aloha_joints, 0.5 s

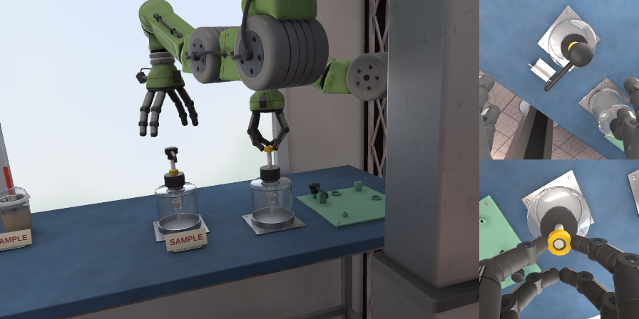R joints -31 15 42 55 122 146 89, 513 61 210, 0 0 -100, 44 90 0, 19, tips 18 -17 147, 18 18 146, -18 7 143, -18 -7 142. L joints 15 -4 84 35 115 154 -130, 520 319 288, 0 -1 -100, 65 -76 0, 126, tips 18 74 147, 18 -74 147, -18 -74 147, -18 74 147. Torso joints 847. Base. Camera -458 411 424, 94 -25 -24, -28 -96 -7
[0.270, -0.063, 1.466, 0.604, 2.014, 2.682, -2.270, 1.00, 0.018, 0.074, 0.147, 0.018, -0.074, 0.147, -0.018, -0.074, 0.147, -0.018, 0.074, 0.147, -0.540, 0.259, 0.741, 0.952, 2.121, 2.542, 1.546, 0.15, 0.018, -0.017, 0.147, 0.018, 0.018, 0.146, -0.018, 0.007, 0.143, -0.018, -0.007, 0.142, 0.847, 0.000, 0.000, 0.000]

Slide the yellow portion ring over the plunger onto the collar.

[0.270, -0.062, 1.466, 0.604, 2.014, 2.682, -2.270, 1.00, 0.018, 0.074, 0.147, 0.018, -0.074, 0.147, -0.018, -0.074, 0.147, -0.018, 0.074, 0.147, -0.539, 0.265, 0.691, 0.973, 2.159, 2.493, 1.583, 0.04, 0.018, -0.008, 0.143, 0.018, 0.005, 0.141, -0.018, 0.005, 0.142, -0.018, -0.005, 0.142, 0.847, 0.000, 0.000, 0.000]
